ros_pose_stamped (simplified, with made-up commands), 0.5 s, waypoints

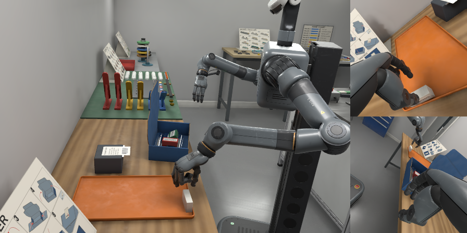R 422 -254 155, 1 14 -99, -2 99 14, 34, tips 17 21 124, 26 72 125, 6 72 124, -15 72 121. L 334 492 89, -2 0 -100, -88 -48 2, 23, tips 17 -19 124, 26 -74 125, 6 -44 75, -13 -41 66. Base. Camera 173 1364 693, 22 -90 -37, -97 -26 5
right_pose: {position: {x: 0.4219, y: -0.2538, z: 0.1550}, orientation: {x: -0.012, y: 0.997, z: 0.072, w: 0.005}}
right_gripper: {position: 0.0345}
right_thumb: {thumb_x: 0.0173, thumb_y: 0.0210, thumb_z: 0.1237}
right_index: {index_x: 0.0258, index_y: 0.0719, index_z: 0.1249}
right_middle: {middle_x: 0.0056, middle_y: 0.0721, middle_z: 0.1244}
right_ring: {ring_x: -0.0148, ring_y: 0.0724, ring_z: 0.1214}
left_pose: {position: {x: 0.3344, y: 0.4924, z: 0.0885}, orientation: {x: 0.860, y: -0.510, z: -0.010, w: 0.006}}
left_gripper: {position: 0.0233}
left_thumb: {thumb_x: 0.0170, thumb_y: -0.0191, thumb_z: 0.1239}
left_index: {index_x: 0.0260, index_y: -0.0741, index_z: 0.1254}
left_middle: {middle_x: 0.0056, middle_y: -0.0437, middle_z: 0.0747}
left_ring: {ring_x: -0.0131, ring_y: -0.0406, ring_z: 0.0663}
base: {forward: 0.0000, left: 0.0000, turn_left: 0.000}

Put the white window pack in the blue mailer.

right_pose: {position: {x: 0.4220, y: -0.2538, z: 0.1548}, orientation: {x: -0.011, y: 0.997, z: 0.072, w: 0.005}}
right_thumb: {thumb_x: 0.0173, thumb_y: 0.0211, thumb_z: 0.1237}
right_index: {index_x: 0.0261, index_y: 0.0725, index_z: 0.1249}
right_ring: {ring_x: -0.0148, ring_y: 0.0723, ring_z: 0.1208}
left_pose: {position: {x: 0.3208, y: 0.5084, z: 0.0674}, orientation: {x: 0.874, y: -0.486, z: 0.000, w: 0.004}}
left_gripper: {position: 0.0257}
left_thumb: {thumb_x: 0.0170, thumb_y: -0.0171, thumb_z: 0.1238}
left_index: {index_x: 0.0265, index_y: -0.0753, index_z: 0.1253}
left_middle: {middle_x: 0.0056, middle_y: -0.0437, middle_z: 0.0748}
left_ring: {ring_x: -0.0134, ring_y: -0.0406, ring_z: 0.0664}
base: {forward: 0.0000, left: 0.0001, turn_left: 0.000}
